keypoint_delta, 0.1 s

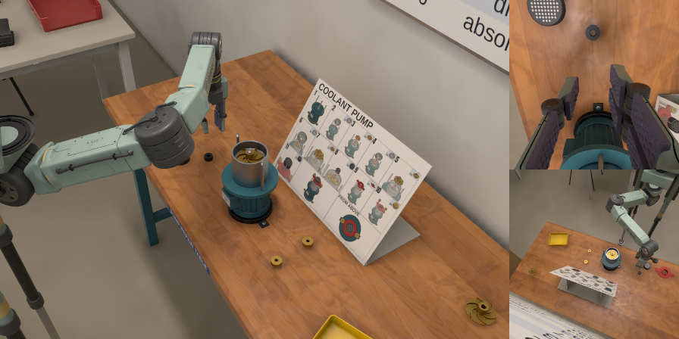R -117 901 1154, 0 100 0, 87 0 49, 32. Base. Camera 1809, 0 68 73, 100 0 0

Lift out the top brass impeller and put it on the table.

R519460470500500500500500500 B500500500
